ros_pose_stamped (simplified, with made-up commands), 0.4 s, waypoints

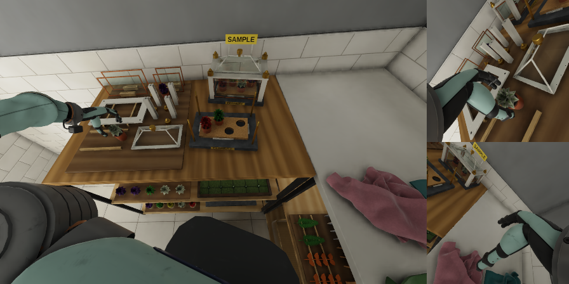R 427 -299 287, 0 0 -100, 98 20 0, 81, tips 13 -10 103, 18 89 104, 3 90 105. L 350 529 86, 0 0 -100, -100 0 0, 58, tips 12 -4 105, 20 -74 105, 6 -75 105. Base. Head 20 47. Camera 154 28 492, 50 23 -83, 34 -94 -6
right_pose: {position: {x: 0.4269, y: -0.2993, z: 0.2868}, orientation: {x: 0.631, y: 0.776, z: -0.002, w: 0.001}}
right_gripper: {position: 0.0806}
right_thumb: {thumb_x: 0.0126, thumb_y: -0.0104, thumb_z: 0.1033}
right_index: {index_x: 0.0178, index_y: 0.0890, index_z: 0.1043}
right_middle: {middle_x: 0.0034, middle_y: 0.0896, middle_z: 0.1053}
left_pose: {position: {x: 0.3496, y: 0.5295, z: 0.0855}, orientation: {x: 0.706, y: -0.708, z: -0.002, w: 0.001}}
left_gripper: {position: 0.0582}
left_thumb: {thumb_x: 0.0124, thumb_y: -0.0039, thumb_z: 0.1046}
left_index: {index_x: 0.0201, index_y: -0.0745, index_z: 0.1052}
left_middle: {middle_x: 0.0056, middle_y: -0.0749, middle_z: 0.1050}
base: {forward: 0.0000, left: 0.0000, turn_left: 0.000}
head: {pan: 0.351, tilt: 0.819}

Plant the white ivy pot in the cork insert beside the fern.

right_pose: {position: {x: 0.4274, y: -0.2991, z: 0.2871}, orientation: {x: 0.631, y: 0.776, z: -0.001, w: 0.000}}
right_thumb: {thumb_x: 0.0126, thumb_y: -0.0103, thumb_z: 0.1033}
left_pose: {position: {x: 0.3496, y: 0.5294, z: 0.0467}, orientation: {x: 0.706, y: -0.708, z: -0.001, w: -0.003}}
left_gripper: {position: 0.0348}
left_thumb: {thumb_x: 0.0124, thumb_y: -0.0159, thumb_z: 0.1046}
left_index: {index_x: 0.0201, index_y: -0.0607, index_z: 0.1052}
left_middle: {middle_x: 0.0056, middle_y: -0.0614, middle_z: 0.1051}
head: {pan: 0.348, tilt: 0.820}
